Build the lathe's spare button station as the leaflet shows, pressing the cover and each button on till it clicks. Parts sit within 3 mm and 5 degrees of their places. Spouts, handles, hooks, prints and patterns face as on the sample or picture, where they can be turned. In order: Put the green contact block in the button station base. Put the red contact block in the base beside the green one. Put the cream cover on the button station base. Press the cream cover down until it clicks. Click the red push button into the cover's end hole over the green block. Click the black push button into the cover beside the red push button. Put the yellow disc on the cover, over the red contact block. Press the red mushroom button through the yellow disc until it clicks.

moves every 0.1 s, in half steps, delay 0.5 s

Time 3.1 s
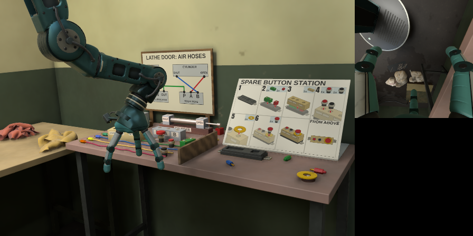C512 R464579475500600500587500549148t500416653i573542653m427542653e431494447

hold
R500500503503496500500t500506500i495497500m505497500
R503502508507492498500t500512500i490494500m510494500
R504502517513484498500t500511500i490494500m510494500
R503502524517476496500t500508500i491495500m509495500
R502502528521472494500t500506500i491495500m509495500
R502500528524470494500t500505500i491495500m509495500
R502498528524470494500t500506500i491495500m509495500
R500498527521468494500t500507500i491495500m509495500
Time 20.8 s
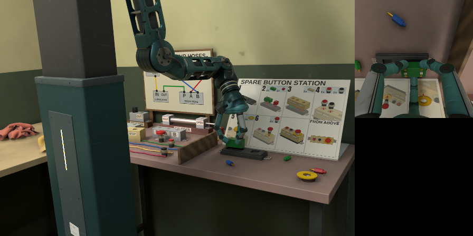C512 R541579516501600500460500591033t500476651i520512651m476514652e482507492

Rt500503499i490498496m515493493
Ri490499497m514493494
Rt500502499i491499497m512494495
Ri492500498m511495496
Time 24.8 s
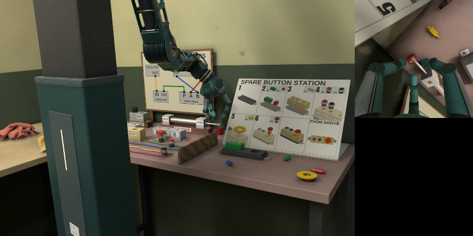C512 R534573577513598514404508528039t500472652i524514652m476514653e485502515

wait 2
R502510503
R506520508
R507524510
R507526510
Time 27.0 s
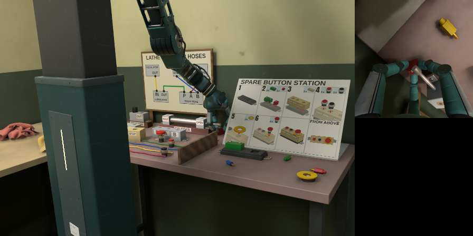C512 R537585581513598515404508528023t500478652i516509651m483510652e490496525

R508492480493480483500
R514494486492480481500
R518496491492480481500
R522492500492482484500
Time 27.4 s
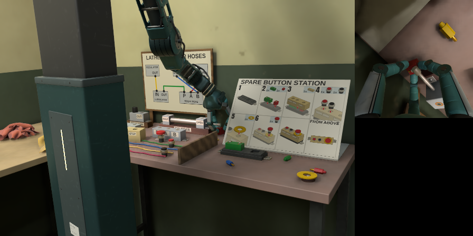C512 R537584580515598514404511525023t500478652i516509651m483510652e489497524

R522486505493486486500
R518478510495490489500
R509474511497494492500
R502470511
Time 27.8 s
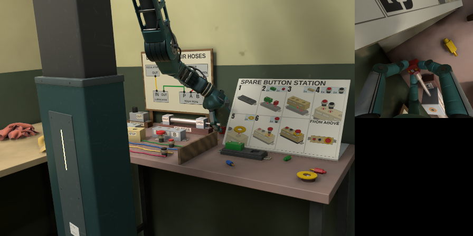C512 R539583576524596512403522512023t500478652i516509651m483510652e486501517

R497466507
R492460506501502502500
R484454501502502506500
R470454487503502508500m507495497
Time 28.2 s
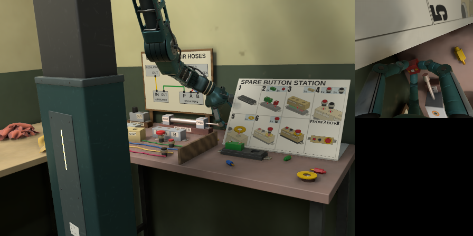C512 R544579577533594511406533500023t500478652i516509651m483510652e486501517

R458458465503502508500m507495497
R451470441503502508500i495496497m507494496
R455482422503502508500t500507497i494496497m509493496
R473494405503502508500t500508497i492495496m510493495
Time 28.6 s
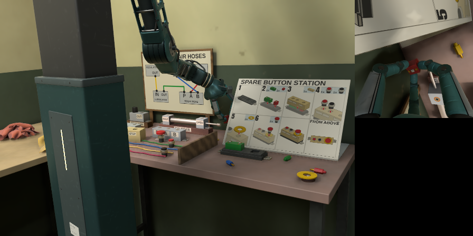C512 R544573579534593511406534500023t500478652i516509651m483510652e484502515

R494500396501502509500i492495496m510492495
R514502395501502509500i492495496m510492495
R531502398501502509500i492495496m510492495
R542504400499502510500i492495496m510492495
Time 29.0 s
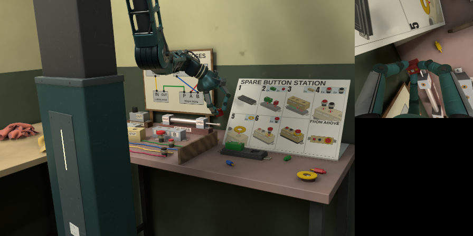C512 R534564570528595512404528502023t500478652i516509651m483510652e479506504

R548506401499502510500t500508496i492495496m510492495
R551510404501502509500i492495496m510492495
R555514406501502509500i492495496m510492495
R555520409502502506500i492495496m510492495
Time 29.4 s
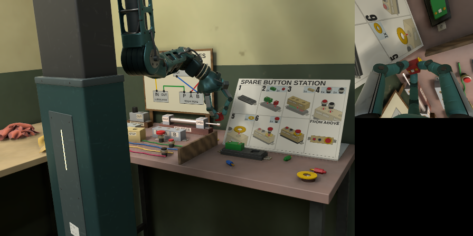C512 R534564548522597514402522503023t500478652i516509651m483510652e472508485

R552528413502500506500i492495496m510492495
R542538426501500504500i492495496m510492495
R534542442501500504500i492495496m510492495
R521538462i492495496m509492495
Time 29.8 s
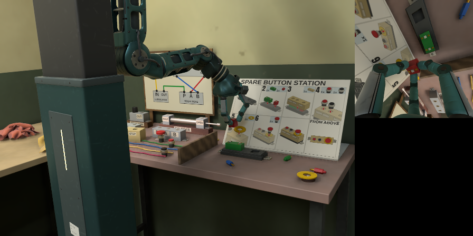C512 R544565527514598514401514505023t500479651i516509651m483510652e466508479

R510530479i492494496m509492495
R504522492i492494496m509491495
R501514497t500506498i494496497m508492496
Rt500505498i496497498m506494497
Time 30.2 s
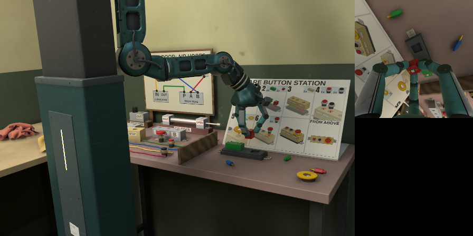C512 R554572510510598516401509505023t500479651i516509651m483510652e467508483

Ri496497498m506494496
R500500500i496497498m506493496
Ri496497498m506493497
Ri496497498m506493497
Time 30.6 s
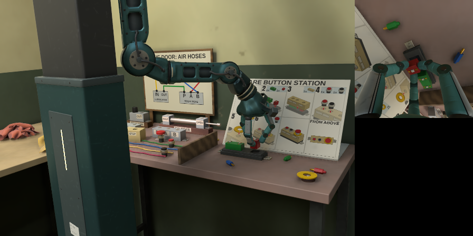C512 R556578506509598516400508505023t500478651i516509651m483510652e470508484

Ri496497498m506493497
Ri496497498m506493496
Ri496497498m506493496
R500502500i496497498m506493497
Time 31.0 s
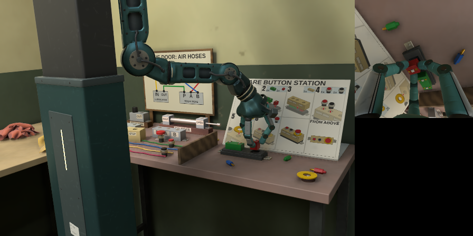C512 R556578506509598516400508505023t500478651i516509651m483510652e470508484

R500510500503506501500i496497498m506493497
R500516500504510499500t500506498i496497498m506493497
R500518500i496497498m506493497
R498518501500502500500i496497498m506493496
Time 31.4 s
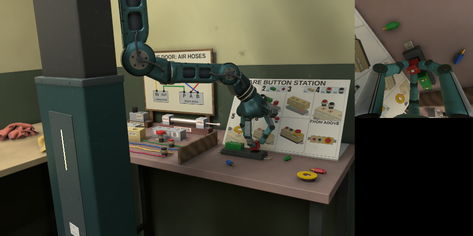C512 R556578506509598516400508505023t500478651i516509651m483510652e470508484

R498512501i496496498m506493497
Rt500507497i494495497m507492496
Ri494495497m508491496
Ri494495497m508491496
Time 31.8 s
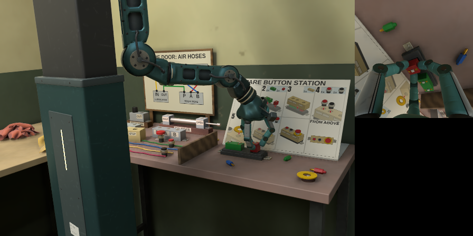C512 R556581506510598518401508510023t500478652i516509651m483510652e470508484

R500500500t500508497i493495497m508491495
Ri493494496m509491494
Rt500506497i494496497m507493496
Rt500502499i498499499m502498499
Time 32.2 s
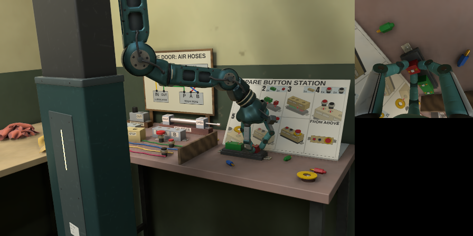C512 R556582506510598518401508510023t500478652i516509651m483510652e471508484

Rt500499500i501500500m499500500
Rt500499500i501501500m499501500
Rt500498500i502501500m499501500
Rt500498500i502501500m498501500
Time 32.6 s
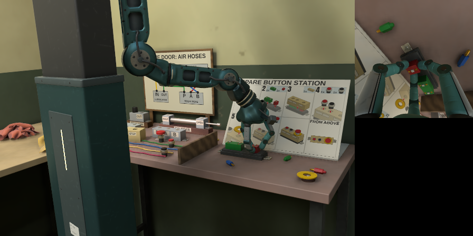C512 R556583506510598517401508510023t500478651i516509651m483510652e471508485

Rt500497500i503501500m498501500
Rt500499500m498501500
Ri503502501m496502500
R500498500t500500501i503502501
R500484500t500499501
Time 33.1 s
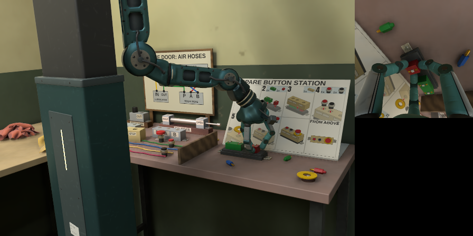C512 R556583506510598517401508510026t500477652i517510651m482511652e471508485

R498464501i502501501
R492438506
R482418512t500497500i503502500m498501500
R467410522t500491500i508504500m493504500
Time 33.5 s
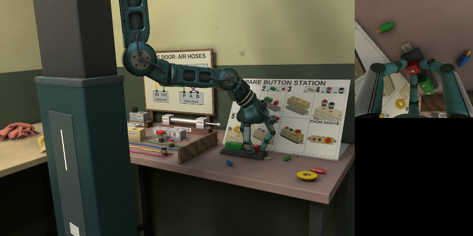C512 R556583506510598517401508510033t500474652i521512651m478512652e471508485

R453414534t500487500i512507500m488507500
R438426544499498503500t500484500i515508500m485508500
R429438552498496504500t500483500i515509500m484509500
R422452556497494502500t500488500i511507500
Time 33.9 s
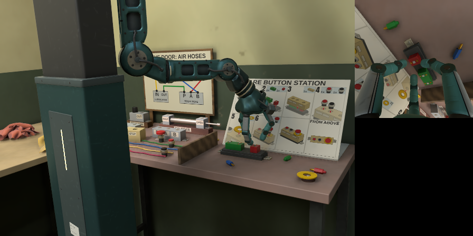C512 R555575507510598517401508510036t500474652i523513652m477513652e469508484

R417462560497494502500
R414472562498492504500
R414478562496492505500
R412484563495494503500
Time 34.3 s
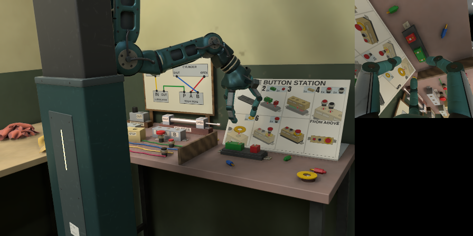C512 R546557513510598517401508510063t500460653i534520652m466520652e462507480

R412490566495494503500
R410494567496492505500
R409496565496492505500
R409500565495494503500
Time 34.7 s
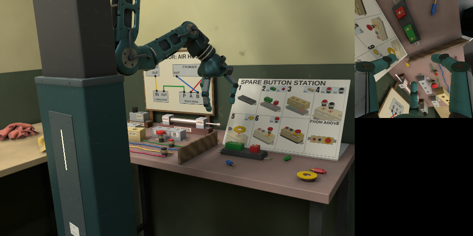C512 R528548525508599515400507505087t500448653i545526652m455526652e460506473

R409502565495494503500
R410506567496492505500
R410508567496492505500
R409510565495492503500
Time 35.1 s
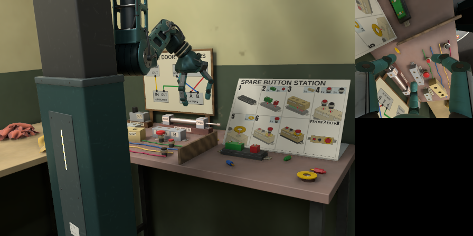C512 R509545538506599511400506500087t500448653i545526652m455526652e468507472

R410512564495494503500
R412516563495494503500
R411520561495492503500
R413528560497492502500
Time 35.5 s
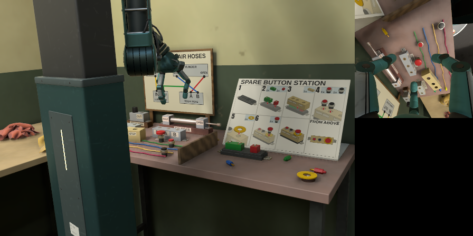C512 R488546553504600508400504495087t500448653i545526652m455526652e473508483

R417538560497494502500
R424550555497494502500
R429560549495494503500
R445574536
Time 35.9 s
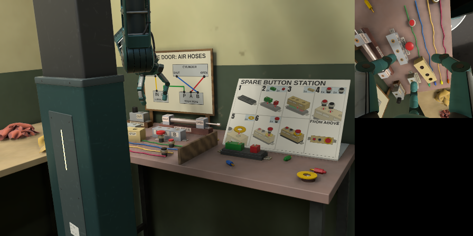C512 R469549567502600504401503490087t500448653i545526652m455526652e469507499

R463580524499496503500
R483568511
R497548502
R502526499
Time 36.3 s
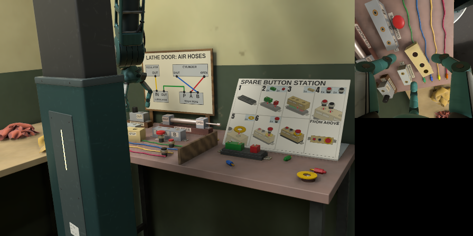C512 R453556578501600502401502486087t500448653i545526652m455526652e460502513

hold
hold
hold
hold
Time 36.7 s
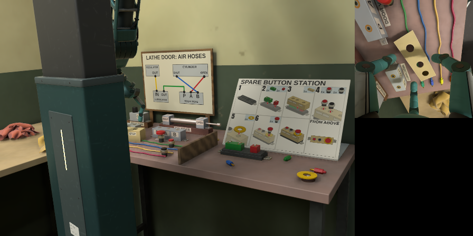C512 R444573584500600500402500483087t500448653i545526652m455526652e454497523

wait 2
R498514501
R498530501t500503500i498499500m502499500
R498534501t500508500i493496500m507496500
R500530500t500501500i498499500m502499500
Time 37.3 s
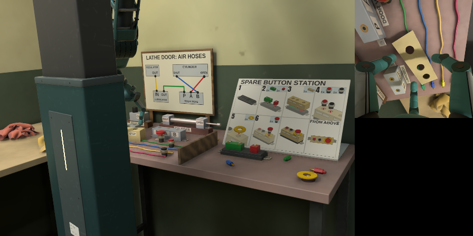C512 R444575584500600500402500483087t500448653i545526652m455526652e454497524

R500516500t500508499i489494499m511494499
R499506498t500503500i498499500m502499500
Rt500505500i496498500m504498500
Rt500506499i492495499m508495499
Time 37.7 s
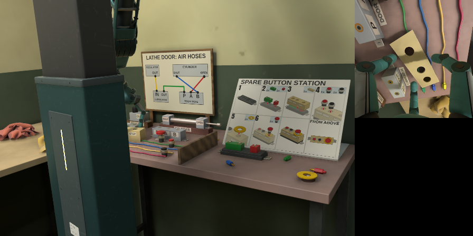C512 R444579584500600500402500483085t500450653i544526652m456525652e453495525

Rt500516496i478487494m522487494
Rt500525492i467481486m532481486
Rt500521493i469482487m528484488
Rt500513497i475486492m521488493
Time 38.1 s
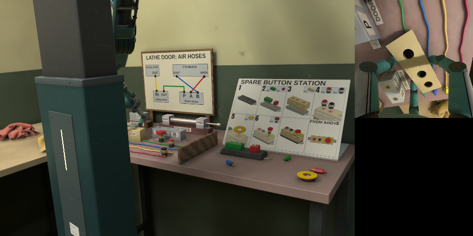C512 R444582584500600500402500483072t500456652i539522652m462522652e452494528

Rt500507499i480489495m515492496
Rt500504499i484491496m511495497
R500496500t500502499i488493497m508497498
R500484500t500501500i489494498m507499499
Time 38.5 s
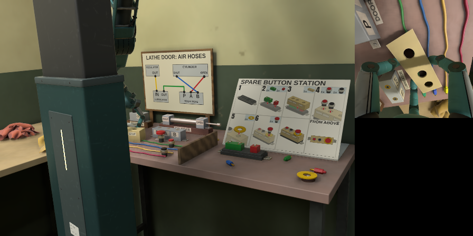C512 R444582584500600500402500483063t500463651i538522652m467519651e452494528

R504468499t500501500i490495498m507499499
R521450488t500503500i487493497m509498498
R540438474499502498500i486493497m510498498
R562446456i487493497m510498498
R578460448500504500500t500502499i488494497m509499498
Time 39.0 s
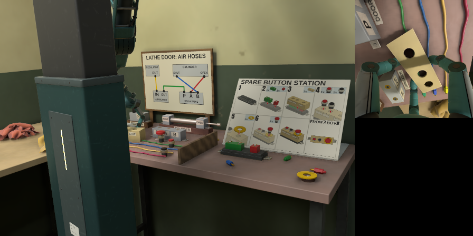C512 R444582584500600500402500483065t500461651i538522652m466520652e452494528

R588472444500506500500i488494498m509500499
R588478444500508500500t500501500i489495498m508500499
R588486444500508500500t500502500i487494497m509500498
R587490443500508500500t500503500i484492496m511499498
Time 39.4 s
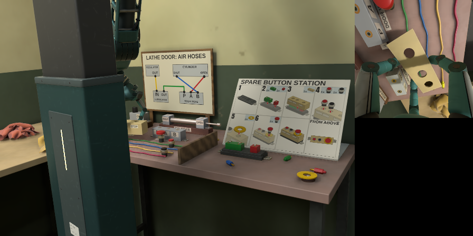C512 R448572581500600500401500483066t500461652i539522653m465520652e457499520

R588492442499506498500i486493497m510500498
R588494442499506498500t500502499i487494497m510500498
R590496443499508498500t500501500i488495498m509501499
R590498443500508500500i489495498m508501499
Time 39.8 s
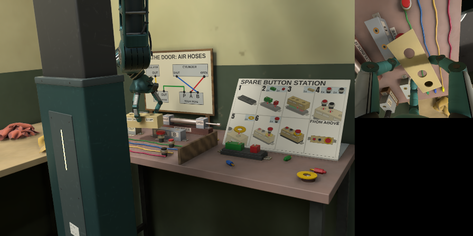C512 R466565570500600500401500487066t500460652i539522653m465520652e467506504

R588500442500508500500i488495498m508501499
R588500442501508497500i488495498m508501499
R590500443501508497500i489495498m508501499
R590502443499506498500t500501500i489496498m507501499
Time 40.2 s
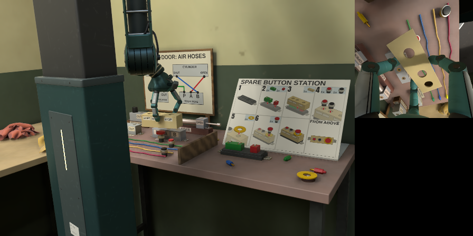C512 R484564557500600500400500492066t500461652i538522652m465520652e472508490

R590502443499506498500i489496498m507501499
R588504444499508498500i490496498m507501499
R590506443499508498500t500500499i490496498m507501499
R590506443499508498500i490496498m506501499
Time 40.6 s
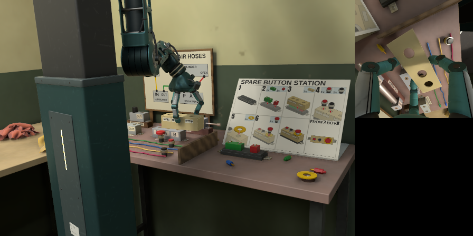C512 R504564545499600500400499498066t500460652i539522653m465520652e471508480

R590510443501506497500i490496498m506501499
R589516446501506497500t500503500i483493496m510499498
R576528452t500506499i480491495m514497497
R564538463499502498500t500507498i479490494m515497496
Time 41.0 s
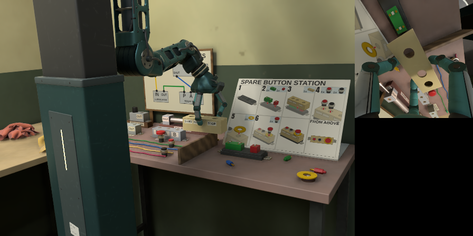C512 R522564532499600500400499504066t500460652i539522652m465520652e468508479

R536542479t500505499i483493496m513498497
R513538494t500503500i485494497m511500498
R501522502t501501500i486494497m510500498
R499506503i487495498m509501499
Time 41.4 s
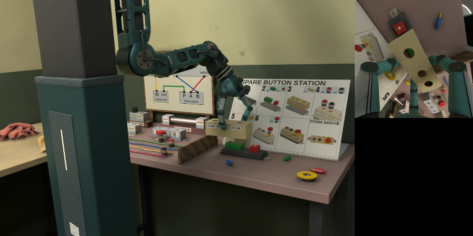C512 R539566521499600500400499508067t500460652i539522652m465520652e470508483

Rt500501500i488496498m508501499
Ri488496498m507501499
Ri488496498m508501499
Rt500501500i488496498m507501499
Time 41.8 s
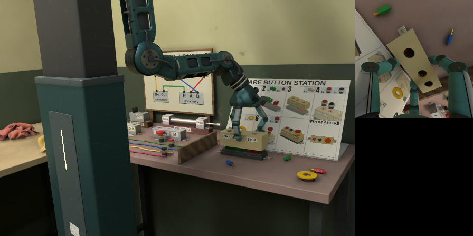C512 R550574514499600500400500509065t500461651i538522652m466520652e474508486

Ri488496498m507501499
Ri488496498m507501499
R500500500i489496498m507501499
R500506500498502501500i489496498m507501499
R500512500i489496498m507501499
